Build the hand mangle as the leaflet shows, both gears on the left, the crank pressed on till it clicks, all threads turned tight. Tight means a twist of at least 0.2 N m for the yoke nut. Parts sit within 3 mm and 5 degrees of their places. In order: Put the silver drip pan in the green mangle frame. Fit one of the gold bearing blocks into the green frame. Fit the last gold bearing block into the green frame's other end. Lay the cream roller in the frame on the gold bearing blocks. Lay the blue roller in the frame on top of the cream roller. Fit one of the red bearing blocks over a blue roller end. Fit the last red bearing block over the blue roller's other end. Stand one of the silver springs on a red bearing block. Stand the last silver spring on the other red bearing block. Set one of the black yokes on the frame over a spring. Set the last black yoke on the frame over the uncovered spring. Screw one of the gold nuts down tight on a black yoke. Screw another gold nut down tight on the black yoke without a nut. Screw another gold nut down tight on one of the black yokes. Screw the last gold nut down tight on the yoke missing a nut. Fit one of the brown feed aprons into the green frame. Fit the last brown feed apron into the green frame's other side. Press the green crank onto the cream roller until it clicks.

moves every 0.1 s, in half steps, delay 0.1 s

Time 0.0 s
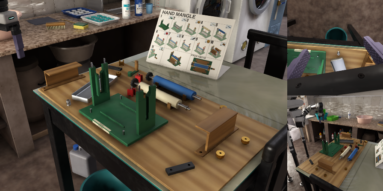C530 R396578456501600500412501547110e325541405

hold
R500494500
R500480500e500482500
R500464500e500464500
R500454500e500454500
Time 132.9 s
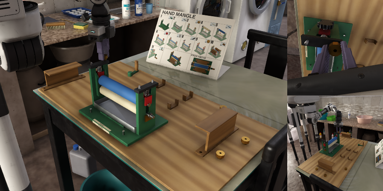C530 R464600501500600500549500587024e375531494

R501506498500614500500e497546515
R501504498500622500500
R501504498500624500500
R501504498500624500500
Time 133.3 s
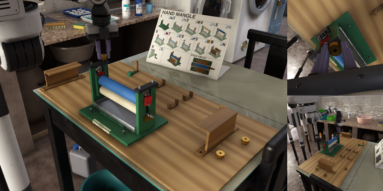C530 R464600501500600500597500525024e374539497

R501504498500624500500
R501504498500624500500e500542510
R501504498500624500500
R501504498500624500500
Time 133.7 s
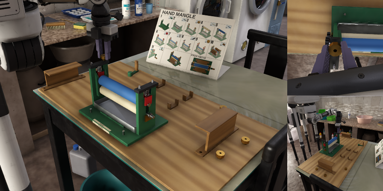C530 R464600501500600500580500440024e374547499

R501504498500624500500
R501502498500624500500
R501502498500624500500
R501502498500624500500e502506501
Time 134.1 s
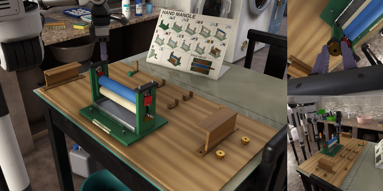C530 R464600501500600500503500400024e375553500

R501502498500624500500e498494499
R501502498500624500500
R501502498500622500500
R501502498500622500500e498494499
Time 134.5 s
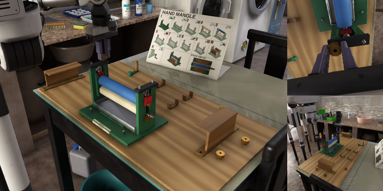C530 R464600501500600500424500435024e375554500

R501502498500622500500
R501502498500624500500
R501502498501624498500e500510500
R501502498501622498500e498486496
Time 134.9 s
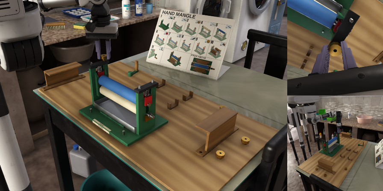C530 R464600501500600500402500519024e375556501

R501500498500618500500
R501500498500606500500
R503500500500586500500
R503500500500550500500
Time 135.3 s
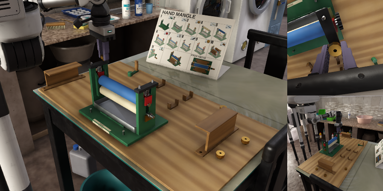C530 R464600501500600500446501584024e375556500

R503500500501518498500
hold
hold
R500500500500500500500
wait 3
